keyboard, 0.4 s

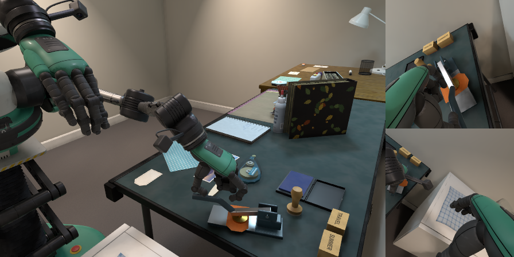R -197 151 415, 0 100 0, 80 0 -60, 96, tips 15 -12 123, 21 106 124, 4 106 125, -13 107 122, -28 104 102. L 43 378 469, -2 100 0, -95 -2 30, 30, tips 15 -16 107, 16 -79 108, 6 -44 74, -10 -40 66, -21 -39 60. Camera 429, -1 40 92, 100 3 0

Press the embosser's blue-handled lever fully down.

L> d3 r25 z5 thumb 0 2 1
